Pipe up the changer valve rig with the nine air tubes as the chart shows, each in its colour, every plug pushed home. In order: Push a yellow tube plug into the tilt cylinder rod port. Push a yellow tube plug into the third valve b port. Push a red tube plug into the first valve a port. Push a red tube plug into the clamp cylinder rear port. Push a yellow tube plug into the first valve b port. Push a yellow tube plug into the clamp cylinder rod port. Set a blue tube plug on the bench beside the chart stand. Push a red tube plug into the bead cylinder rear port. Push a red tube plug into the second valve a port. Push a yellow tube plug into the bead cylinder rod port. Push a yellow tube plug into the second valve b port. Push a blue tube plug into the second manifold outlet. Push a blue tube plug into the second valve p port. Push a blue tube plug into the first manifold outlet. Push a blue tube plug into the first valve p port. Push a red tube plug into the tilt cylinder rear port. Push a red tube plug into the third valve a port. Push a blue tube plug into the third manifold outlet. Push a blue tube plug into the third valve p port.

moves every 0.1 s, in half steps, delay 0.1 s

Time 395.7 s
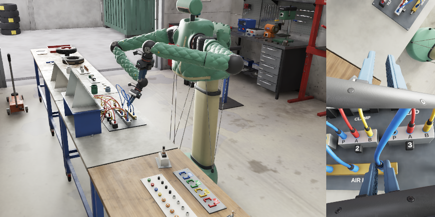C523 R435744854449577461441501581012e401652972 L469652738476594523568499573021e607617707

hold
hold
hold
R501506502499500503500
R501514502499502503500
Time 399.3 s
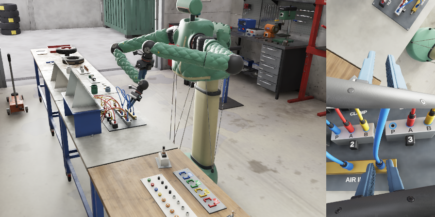C523 R436748855447576462442501582021e402655973 L469653738476594523568499573021e607617707

R534422533503496498500e492458517
R526428543509492492500e491438530
R515444550517486486505
R500470560527476479500
R488492568537470475500
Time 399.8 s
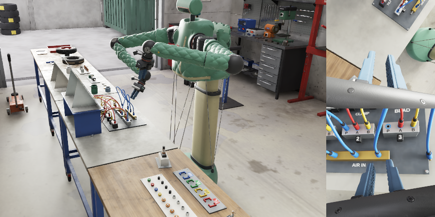C523 R442732865456583465436498577021e400639983 L469652738476594523568499573021e607617707

R482504570540468478500e495402528
R479508572543466478500e500424524
R474514566542466484500e504462524
R467520558537470487500e508494526
R450532541528480491500e506512516
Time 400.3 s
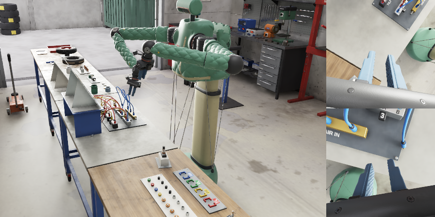C523 R438734880477596485417489555026e401625990 L469653738476594523568499573021e607617707

R437544521517488496500e502518499
R434548506509494499500
R443542497
R466524499
R488506501
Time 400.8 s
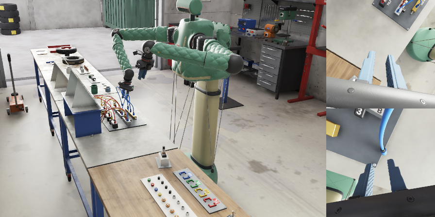C523 R423744885482598497411485544026e402628992 L469653738476594523568499573021e607617707

R499498503
hold
hold
hold
R498518501498502501500
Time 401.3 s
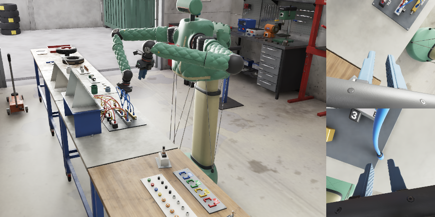C523 R421745885482598497411485544026e402629992 L469652738476594523568500573021e607617707

R496536501496502501500
R493546500e497526485
R493544500e497526481
R496536501498502501500e497522481
R497526502
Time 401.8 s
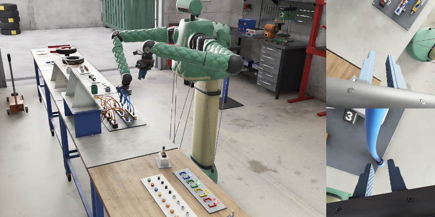C523 R420755884482598495412486545026e402635990 L469652738476594523568499573021e607617707

R497510502
R499504503
hold
R501498502500500500474
hold
hold
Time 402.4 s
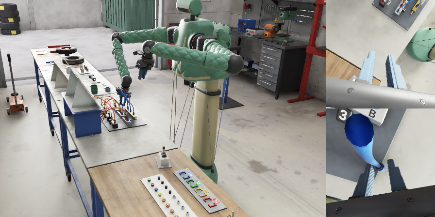C523 R419758884481598495412486546026e402636990 L469652738476594523568499573021e607617707

hold
hold
hold
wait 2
R502478499489504498500
R502456496478508496500
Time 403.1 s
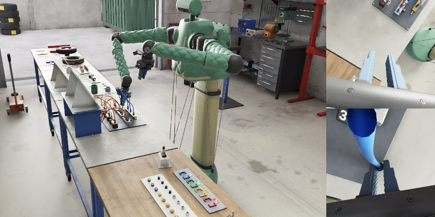C523 R419758884481598495412486546011e402636992 L469652738476594523568499573021e607617707

R502440489469514497500
R506436477464518500500e521500553
R508444461462524508500
R508452447465530516500
R507464435470532523500
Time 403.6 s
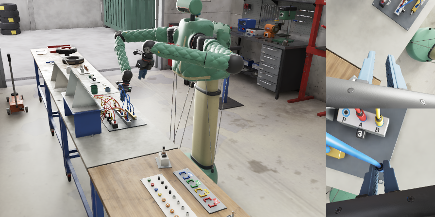C523 R420745879479594473419499559011e407636999 L469652738476594523568500573021e607617707

R504470427473532525500e491562451
R496482423477528523500e485558431
R485492421482524519500
R474506429487518513500
R469516444493510507500
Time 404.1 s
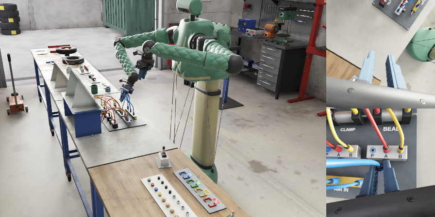C523 R419739860454580463437500578011e405650992 L469653738476594523568499573021e607617707

R469522461e492518452
R475518478e495510465 L502496506
R486510490e495502479
hold
hold
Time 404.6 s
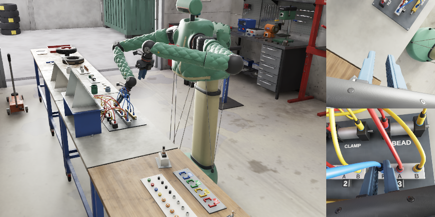C523 R413744850450578462441501581011e404655983 L469653738476594523568500573021e607617707

hold
hold
R499506503501502502500
R501514504
R501512504
R501508504
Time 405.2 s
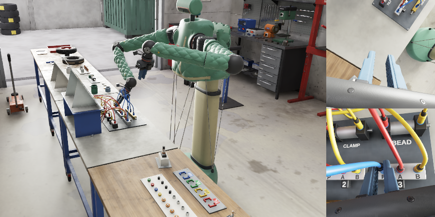C523 R412745850449578463441500581011e404656982 L469653738476594523568499573021e607617707

R501510502
R502514503
R502510503
hold
hold
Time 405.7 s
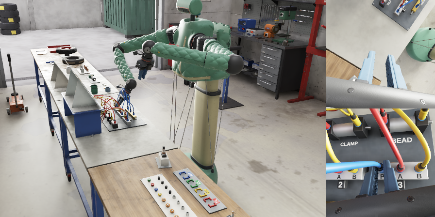C523 R412748850449577463441500581011e405658982 L469652738476594523568499573021e607617707

R499512503
R499522503e500510486
R499536503501502497500e499512481
R498544501502502496500e500516478
R498544501504500495500e501518480
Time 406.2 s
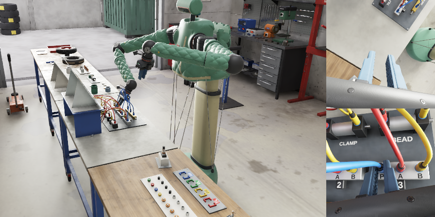C523 R412750850448577462442501581011e405659981 L469652738476594523568500573021e606617707

R498532501
R499518503502500496500
R499504503502500499500
R501498504
R501494502
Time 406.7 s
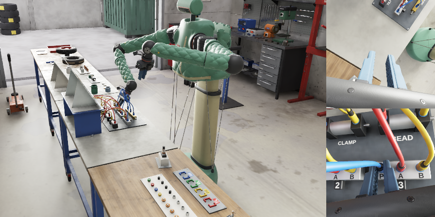C523 R412751850448577463442500581011e405660982 L469653738476594523568499573021e606617707

R501494502500500500500
hold
hold
hold
R501494502500500500510
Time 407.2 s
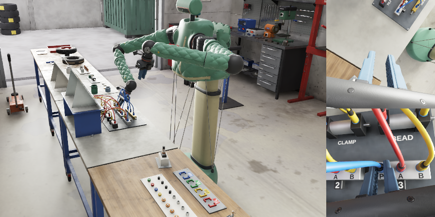C523 R412751850449578463442500581011e405660982 L469652738476594523568500573021e607617707

hold
hold
hold
hold
R502496506
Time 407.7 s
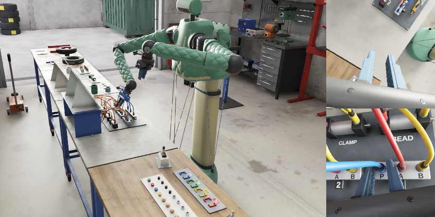C523 R413750850449578463441501581021e405659982 L469652738476594523568499573021e607617707

R504490507
R512476511e496488501
R521458517e496482505
R534436525e496472515
R545420535502500499500e496464522
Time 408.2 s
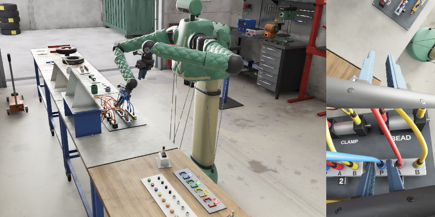C523 R415744852449577463442500581021e405655985 L469653738476594523568499573021e607617707

R559418545506500494500e497462524
R570424554508500487500e497458528
R574432566514498481500e500454536
R562442574515492480500e505448547
R522450579515480483500e516432578
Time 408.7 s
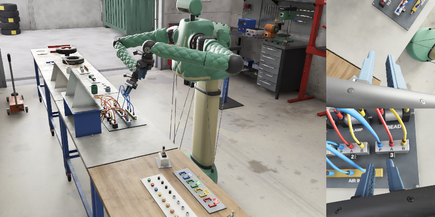C523 R431725865457585468441500580021e405644996 L469652738476594523568499573021e607617707

R478456582511470488500e532420609
R437456586508462490500
R418458586507456493500
R408456586507454496500
R409458583505454497500e564442595
